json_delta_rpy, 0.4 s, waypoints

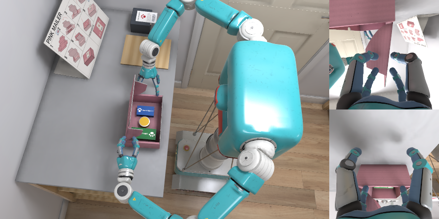R 457 -131 916, -1 40 -92, -74 62 28, 124, tips 0 -68 123, 68 0 123, 0 69 123, -67 0 123. L 496 187 1009, 8 -99 -9, 76 12 -64, 42, tips 0 28 123, 26 0 123, 0 -28 124, -27 0 123. Base. Camera 365 531 2115, 0 -42 -91, -99 -10 5

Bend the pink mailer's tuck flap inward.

{"right": {"position": {"x": -1.3, "y": -0.5, "z": -7.7}, "rotation": {"roll": -1.6, "pitch": 0.1, "yaw": 0.6}, "grip": 0.86, "thumb": {"thumb_x": 0.0, "thumb_y": -0.3, "thumb_z": -0.7}, "index": {"index_x": -0.4, "index_y": 0.0, "index_z": -0.2}, "middle": {"middle_x": 0.0, "middle_y": -18.1, "middle_z": 3.0}, "ring": {"ring_x": 2.1, "ring_y": 0.0, "ring_z": 1.0}}, "left": {"position": {"x": -13.2, "y": 58.4, "z": 23.9}, "rotation": {"roll": 10.8, "pitch": 4.6, "yaw": 0.5}, "grip": 0.45, "thumb": {"thumb_x": 0.0, "thumb_y": 6.3, "thumb_z": -0.4}, "index": {"index_x": 10.0, "index_y": 0.0, "index_z": 1.0}, "middle": {"middle_x": 0.0, "middle_y": -8.0, "middle_z": 0.0}, "ring": {"ring_x": -8.0, "ring_y": 0.0, "ring_z": 0.0}}}
